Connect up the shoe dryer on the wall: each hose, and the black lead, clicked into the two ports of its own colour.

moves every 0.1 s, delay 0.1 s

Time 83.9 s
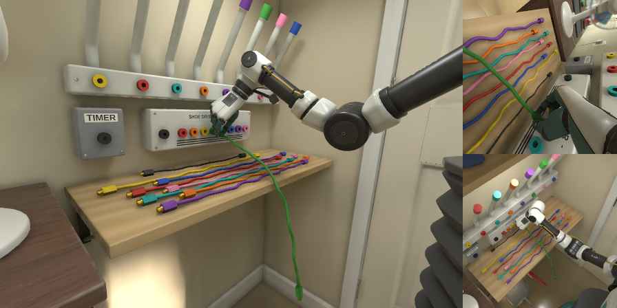C512 R492516433477581555431526433003t514535624i516560625m506545562r490544555l478542550e571503378

R498498500m500500501r500499501
hold
R499499500t501523491i504478491
R498499499t502527489i505474489
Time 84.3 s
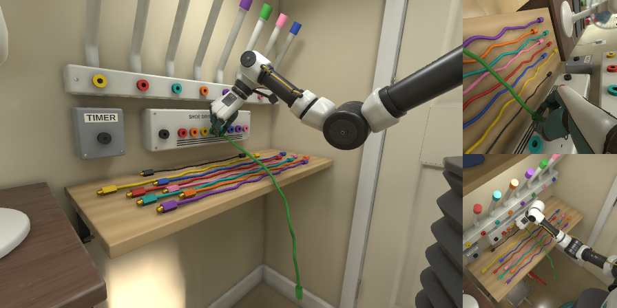C512 R492516433477581555431526433004t515534624i516560625m506545562r490543556l478542550e570502378

Rt503531486i506471486
R499498499t503534483i506468483
R499498500t504537480i508465480
Rt504539479i508463478
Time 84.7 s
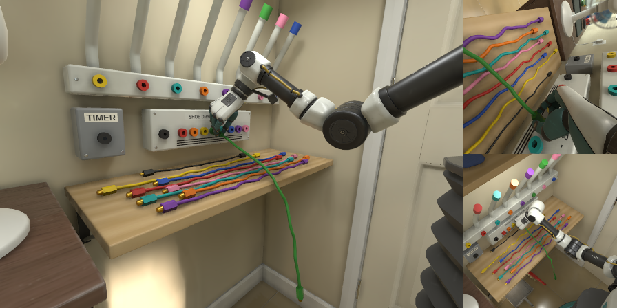C512 R491516433477581554431526433003t515535623i516560625m506545562r490543556l478542550e570502378

R498498500
R498498501t504538480
R498498501501501501500
R498498501
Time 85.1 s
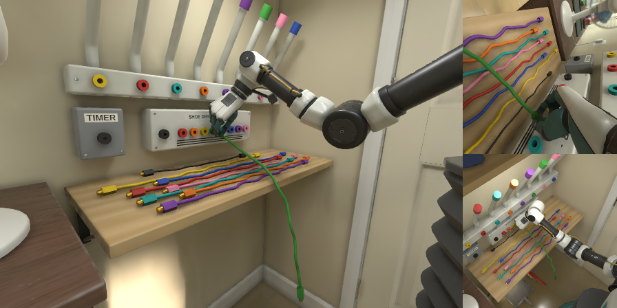C512 R491516433478581555431526433003t516535624i516560625m506545562r490543556l478542550e570502378

R498498501501502502500
hold
R498497501501501502500
R499497501502501501500
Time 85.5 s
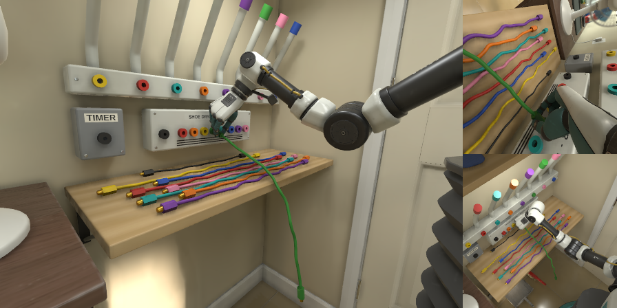C512 R491516433477580556429525434003t516535624i516560625m506545562r490543556l478542550e570503377

hold
hold
hold
R499497500
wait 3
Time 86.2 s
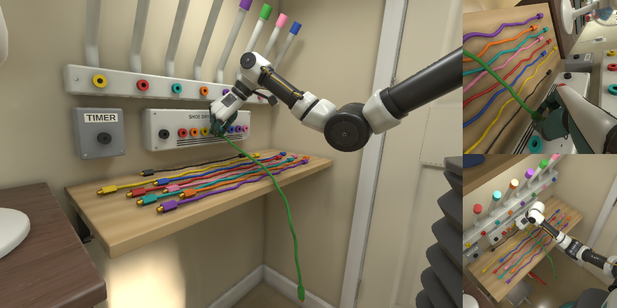C512 R491516433477579557429526435003t516535624i516560625m506545562r490543556l478542550e570503377

R500498500
R500498499
R500497499
R500496498
hold
R501497499
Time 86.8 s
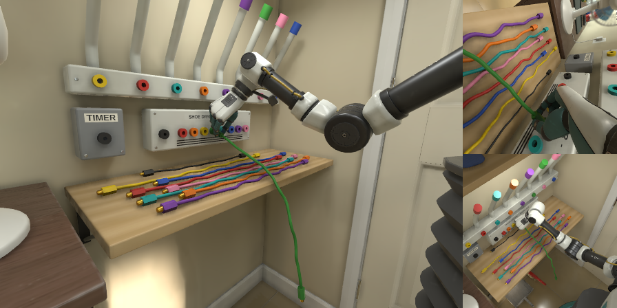C512 R491516433477579557428526435003t516535624i516560625m506545562r490543556l478542550e571504377

R502498499
R502498500
R501498500t504535482i507465481
R500498501t503528488i505472487m500500499r500501499
